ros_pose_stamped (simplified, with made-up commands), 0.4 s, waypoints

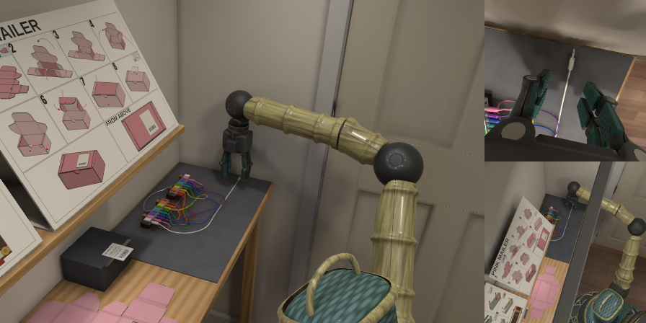R 742 -423 47, 0 1 -100, -94 -35 -1, 54. Base. Camera -118 454 763, 60 -64 -48, -70 -71 6
pose: {position: {x: 0.7424, y: -0.4230, z: 0.0474}, orientation: {x: -0.822, y: 0.570, z: 0.000, w: 0.004}}
gripper: {position: 0.0540}
base: {forward: 0.0000, left: 0.0000, turn_left: 0.000}

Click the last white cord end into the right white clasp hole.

pose: {position: {x: 0.7435, y: -0.4303, z: 0.0324}, orientation: {x: -0.848, y: 0.531, z: 0.000, w: 0.004}}
gripper: {position: 0.0163}
base: {forward: 0.0001, left: 0.0000, turn_left: 0.000}
